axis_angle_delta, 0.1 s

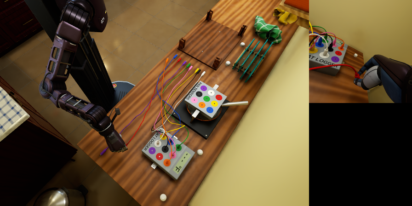R 307 -584 137, 19 -3 -98, 62 -77 14, 2, tips 13 28 104, 13 50 105, 5 37 55, -8 35 49, -18 34 44. Base. Camera 476 -764 942, -7 46 -89, 99 12 -2

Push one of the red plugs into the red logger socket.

position: 3.0 -0.2 0.6; rotation: 0.60 -0.72 -0.36 9.6; gripper: 0.0; thumb: 0.1 0.7 -0.2; index: 0.1 -0.6 -0.2; middle: 0.0 0.0 -0.1; ring: 0.0 0.0 0.0; little: 0.0 0.0 0.0
base: 0.0 0.0 0.0
